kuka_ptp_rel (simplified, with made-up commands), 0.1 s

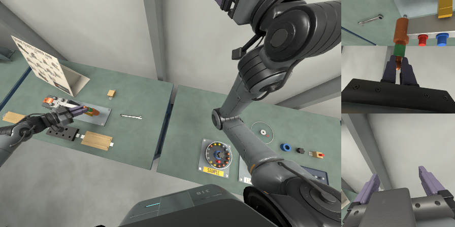R joints 44 5 -5 136 8 -97 -1, 538 -240 668, 99 0 -14, 0 -100 0, 94. L joints 66 73 -95 74 -20 43 52, 550 444 191, 46 -68 -57, 83 55 0, 15. Torso joints 580. Base. Camera 211 -11 825, 30 -7 -95, -21 -98 0

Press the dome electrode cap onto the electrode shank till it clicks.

R: PTP_REL {A1 -0.05, A2 0.01, A3 -0.01, A4 0.02, A5 0.00, A6 0.03, A7 0.01}
L: PTP_REL {A1 -0.07, A2 -0.09, A3 -0.01, A4 -0.20, A5 0.11, A6 0.29, A7 -0.10}
L: GRIP(29.8)
